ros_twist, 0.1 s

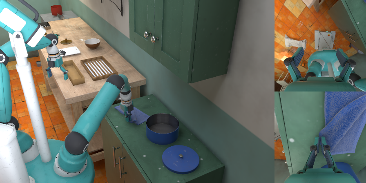R 575 -250 19, 6 -3 -100, 86 -51 6, 4. L 434 123 330, 0 0 -100, 0 -100 0, 96. Camera -766 -787 1111, 80 28 -52, 32 -95 -1

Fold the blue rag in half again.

right_twist: {linear: {x: 0.000, y: 0.000, z: 0.000}, angular: {x: 0.00, y: 0.00, z: 0.00}}
right_gripper: {position: 0.005}
left_twist: {linear: {x: 0.000, y: 0.000, z: 0.000}, angular: {x: 0.00, y: 0.00, z: 0.00}}
left_gripper: {position: 0.096}
